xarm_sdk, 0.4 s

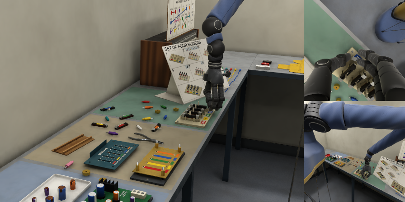R 317 -594 887, 0 0 -100, -15 99 0, 17, tips 0 -21 176, 15 19 178, -15 19 178. Base. Camera 902 998 1465, -18 -93 -32, -98 18 2
arm.set_servo_cartesian([316.8, -594.2, 886.6, 179.8, -0.3, -171.4])
arm.set_gripper_position(95)
arm.move_thumb(0.0, -20.6, 176.3)
arm.move_index(15.2, 19.1, 177.9)
arm.move_middle(-15.2, 18.9, 178.2)
base.move(0.0, 0.0, 0.0)

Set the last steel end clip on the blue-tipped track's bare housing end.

arm.set_servo_cartesian([317.0, -593.7, 882.8, 179.8, -0.2, -171.4])
arm.set_gripper_position(99)
arm.move_thumb(0.0, -21.1, 176.8)
arm.move_index(15.2, 19.5, 178.1)
arm.move_middle(-15.2, 19.3, 178.3)
